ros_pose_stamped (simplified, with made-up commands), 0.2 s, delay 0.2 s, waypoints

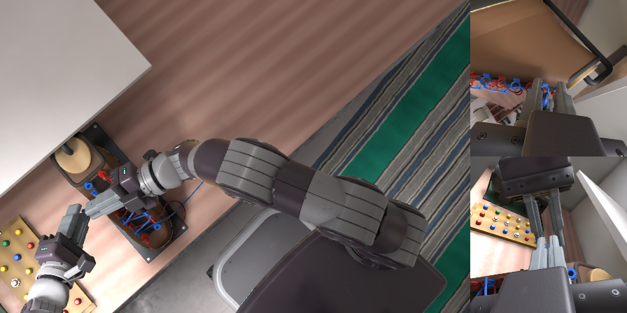R 483 163 1086, 35 90 -26, 70 -6 71, 5. L 501 193 1072, 48 -71 -52, 70 -6 71, 20. Base. Camera 258 -5 2266, 8 -9 -99, -73 -69 0
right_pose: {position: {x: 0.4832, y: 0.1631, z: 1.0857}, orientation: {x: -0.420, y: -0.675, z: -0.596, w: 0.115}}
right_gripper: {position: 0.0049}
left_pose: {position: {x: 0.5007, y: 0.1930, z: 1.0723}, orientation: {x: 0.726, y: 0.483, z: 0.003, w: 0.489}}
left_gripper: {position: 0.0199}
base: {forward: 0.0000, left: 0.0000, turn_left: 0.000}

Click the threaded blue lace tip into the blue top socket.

right_pose: {position: {x: 0.4835, y: 0.1632, z: 1.0856}, orientation: {x: -0.432, y: -0.669, z: -0.595, w: 0.111}}
right_gripper: {position: 0.0000}
left_pose: {position: {x: 0.4978, y: 0.2277, z: 1.0770}, orientation: {x: 0.726, y: 0.484, z: 0.003, w: 0.488}}
base: {forward: 0.0003, left: 0.0001, turn_left: 0.000}
